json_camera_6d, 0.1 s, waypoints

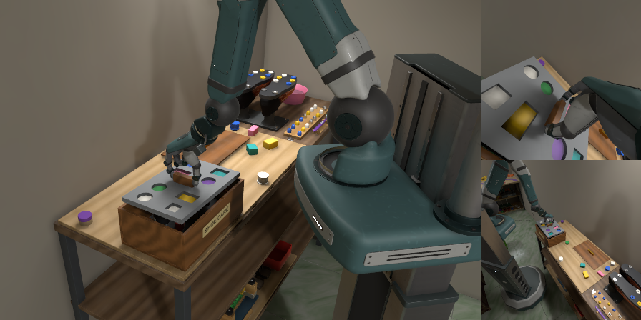R -140 43 1125, 2 85 53, -87 -25 43, 35, tips 16 14 124, 15 83 125, 7 45 62. Base. Camera 774, 4 -87 -50
{"arm": {"position": [-0.140, 0.043, 1.125], "rotation": [-0.494, 0.471, -0.730, -0.869, -0.245, 0.430], "gripper": 0.035, "thumb": [0.016, 0.014, 0.124], "index": [0.015, 0.083, 0.125], "middle": [0.007, 0.045, 0.062]}, "base": [0.000, 0.000, 0.000]}

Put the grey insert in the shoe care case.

{"arm": {"position": [-0.142, 0.049, 1.128], "rotation": [-0.497, 0.471, -0.728, -0.867, -0.246, 0.433], "gripper": 0.021, "thumb": [0.017, 0.038, 0.120], "index": [0.017, 0.059, 0.121], "middle": [0.007, 0.044, 0.062]}, "base": [0.000, 0.000, 0.000]}
